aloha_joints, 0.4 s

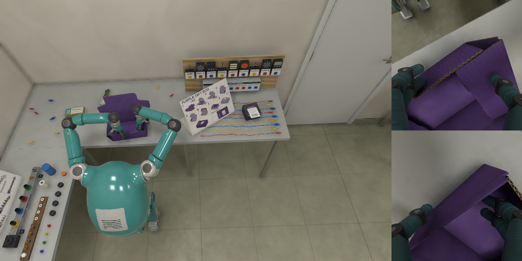R joints 143 68 -91 106 108 -83 -80, 519 -134 56, 13 3 -99, -82 56 -9, 77, tips 0 -48 146, 12 48 147, -12 46 146. L joints 148 50 -85 107 -69 98 148, 440 54 82, 11 21 -97, 47 85 23, 104, tips 0 62 145, 12 -59 147, -12 -59 147. Torso joints 308. Base. Camera -598 -571 1646, 55 2 -83, -2 -100 -4
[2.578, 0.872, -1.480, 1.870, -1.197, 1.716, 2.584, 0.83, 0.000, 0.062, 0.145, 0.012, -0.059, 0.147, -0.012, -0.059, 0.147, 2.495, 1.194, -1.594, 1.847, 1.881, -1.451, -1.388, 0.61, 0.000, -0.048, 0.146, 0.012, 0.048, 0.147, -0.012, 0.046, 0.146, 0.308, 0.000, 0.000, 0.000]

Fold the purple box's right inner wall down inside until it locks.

[2.535, 0.906, -1.476, 1.888, -1.190, 1.663, 2.573, 0.71, 0.000, 0.033, 0.147, 0.012, -0.060, 0.146, -0.012, -0.054, 0.148, 2.504, 1.200, -1.611, 1.851, 1.915, -1.465, -1.164, 0.56, 0.000, -0.044, 0.144, 0.012, 0.048, 0.147, -0.012, 0.038, 0.137, 0.307, 0.000, 0.000, 0.000]
